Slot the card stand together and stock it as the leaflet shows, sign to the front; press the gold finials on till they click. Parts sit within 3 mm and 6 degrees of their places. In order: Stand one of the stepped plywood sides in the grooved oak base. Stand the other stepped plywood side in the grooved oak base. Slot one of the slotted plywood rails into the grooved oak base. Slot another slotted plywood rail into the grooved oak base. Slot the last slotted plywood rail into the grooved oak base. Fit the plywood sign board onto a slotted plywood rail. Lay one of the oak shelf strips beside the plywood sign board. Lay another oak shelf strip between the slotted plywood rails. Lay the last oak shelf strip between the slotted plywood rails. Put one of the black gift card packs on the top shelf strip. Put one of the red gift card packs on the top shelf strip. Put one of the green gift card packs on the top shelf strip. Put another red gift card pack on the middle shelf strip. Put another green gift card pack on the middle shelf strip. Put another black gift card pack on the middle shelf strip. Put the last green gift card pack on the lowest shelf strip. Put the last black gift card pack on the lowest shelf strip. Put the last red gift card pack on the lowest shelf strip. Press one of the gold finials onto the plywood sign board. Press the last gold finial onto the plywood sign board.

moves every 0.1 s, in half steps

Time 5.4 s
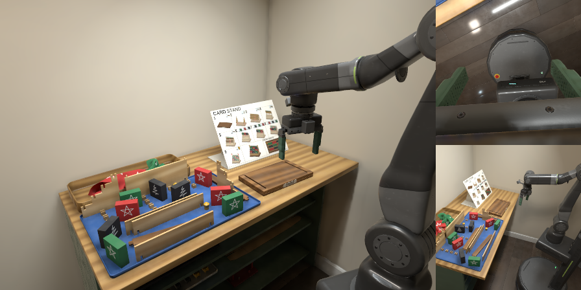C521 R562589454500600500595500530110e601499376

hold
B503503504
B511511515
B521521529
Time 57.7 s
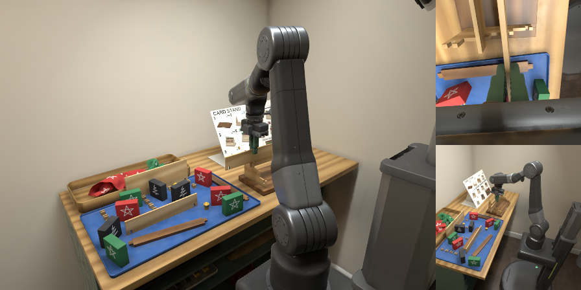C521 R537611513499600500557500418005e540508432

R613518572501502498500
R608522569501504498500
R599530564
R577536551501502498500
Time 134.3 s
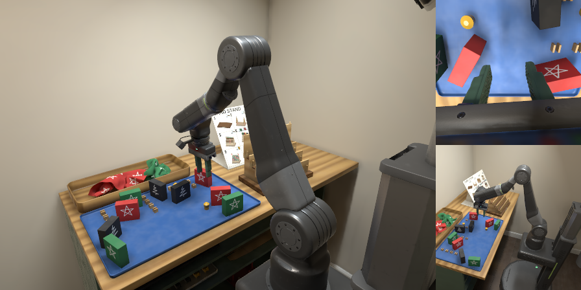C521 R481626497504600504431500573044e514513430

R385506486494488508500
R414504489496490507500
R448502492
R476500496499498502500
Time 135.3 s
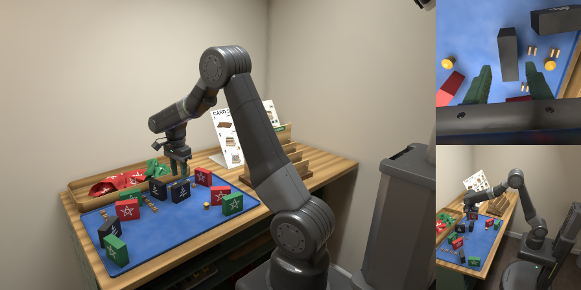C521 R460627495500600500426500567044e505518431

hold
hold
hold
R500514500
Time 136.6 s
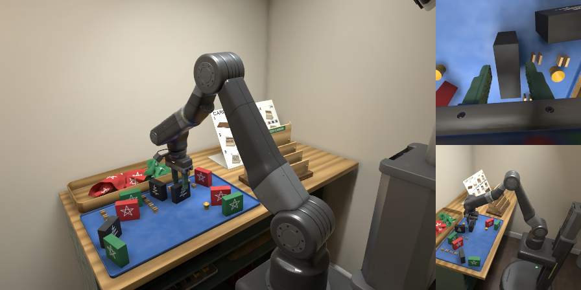C521 R460638495500600500426500567044e501522435

R501500498500502500460
R501500498500502500460
R501498498500500500460
R501498498500498500462
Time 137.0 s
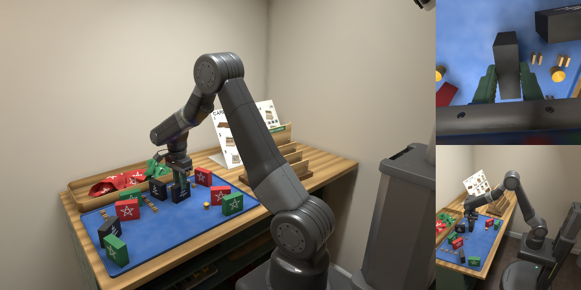C521 R460639495500600500427500568027e501522435

hold
hold
R503494499
R503478499
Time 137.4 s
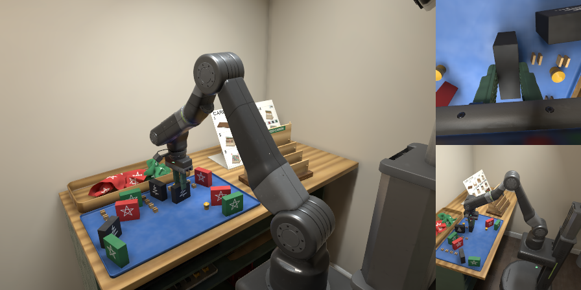C521 R460638495500600500426500568026e501521435

R508456503502502501500
R535434509
R567418518501504503500
R595418527501506503500
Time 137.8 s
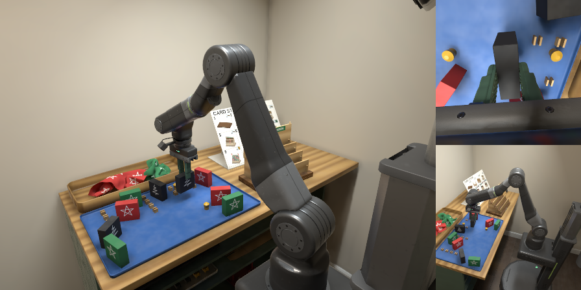C521 R467626497499600501427499569026e509515431

R609426531503506502500
R615434533503506502500
R618436532503506502500
R619438534503506502500
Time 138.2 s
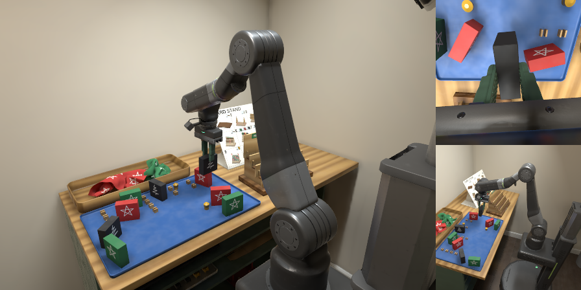C521 R492611504496600503431495572026e525508427

R619440534503508502500
R619444534503508499500
R621444535503506499500
R621444535503506502500
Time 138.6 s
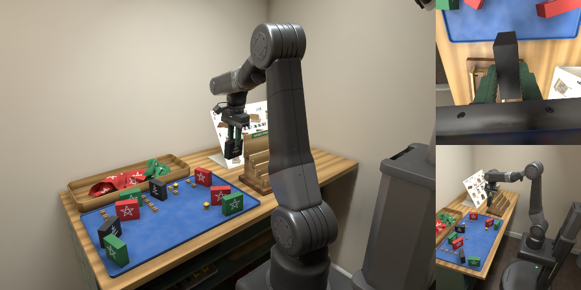C521 R517598512495600505435493575026e536505424

R623446536503506502500
R622450537504508501500
R621454542504508501500
R620460546503508502500
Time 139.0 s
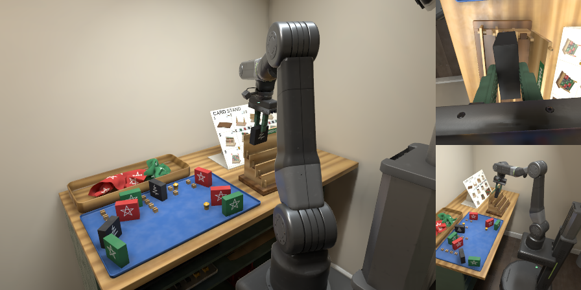C521 R544588520493599508439490579026e544505426

R622466552503508502500
R618478561504508501500
R611494568504506501500
R591524580504506501500
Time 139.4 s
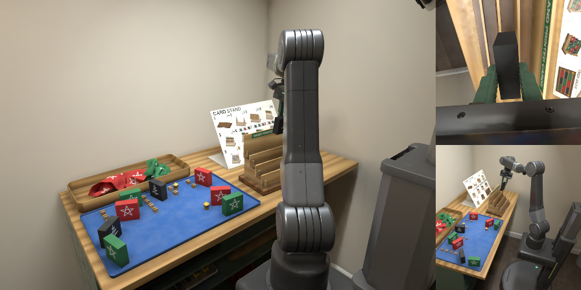C521 R569583533492599511444487581026e552510438

R567552587504506501500
R532568579504504501500
R502570562
R488556540503502499500
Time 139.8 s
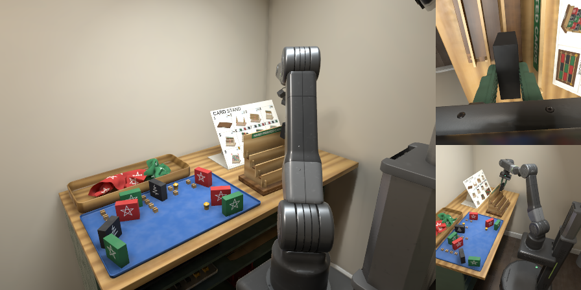C521 R579596550492599513446485583026e557521455

R485538523
R489516509
hold
R499498497
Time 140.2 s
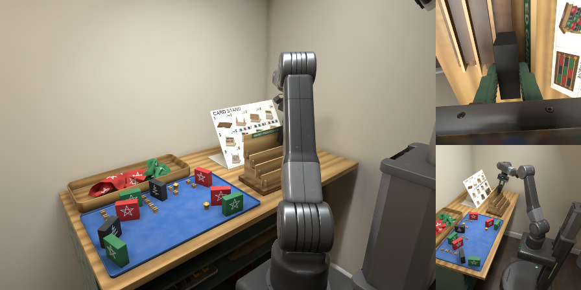C521 R577601554492599514447484583026e556523459

hold
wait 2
R498498496
hold
R498496496
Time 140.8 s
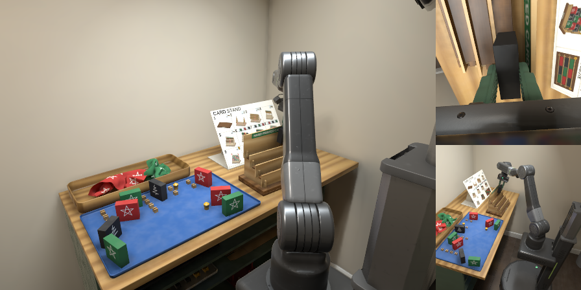C521 R576602554492599513447484583026e556523458

hold
hold
R499498497
R499502497499500502500
R499508497
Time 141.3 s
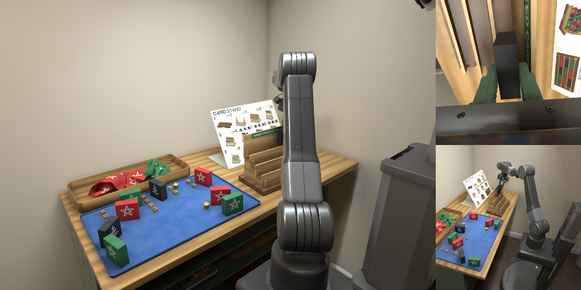C521 R576602554491599513447484583026e556524459

R499516497
R499522497
R499524497
R499522497
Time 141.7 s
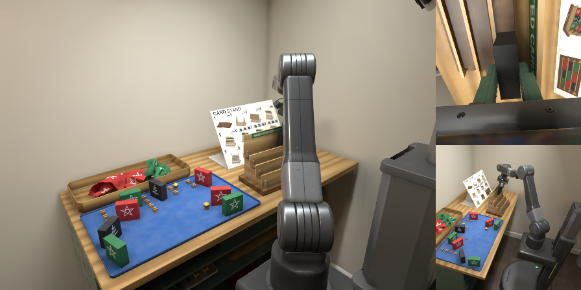C521 R576607554491599513447485583026e556525460

R501514496
hold
R499498497
hold
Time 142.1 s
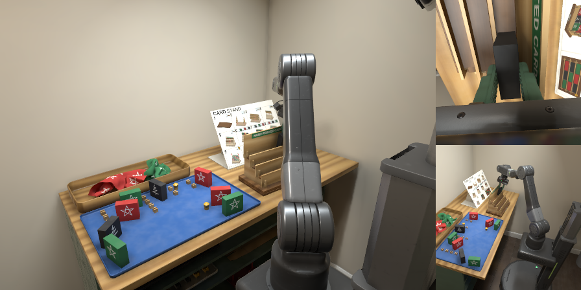C521 R576609554491599513447484583026e556525460

hold
hold
R499498497500500500510
R499498497500500500505
hold
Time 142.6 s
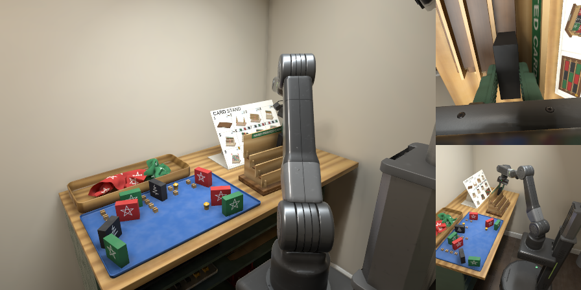C521 R576609554491599513447485583026e556525460

hold
R501490496
R502474494
R500454493
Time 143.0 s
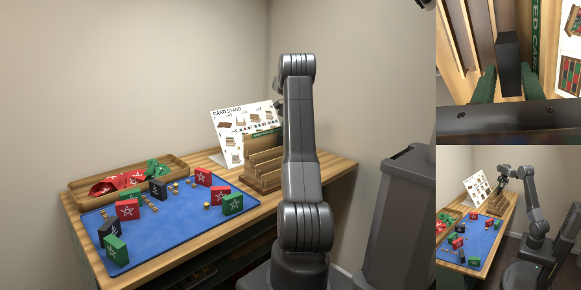C521 R576606553491599513447485583031e556524459

R497436491
R478430476500504500500
R450434452498510499500
R425454431497514498500
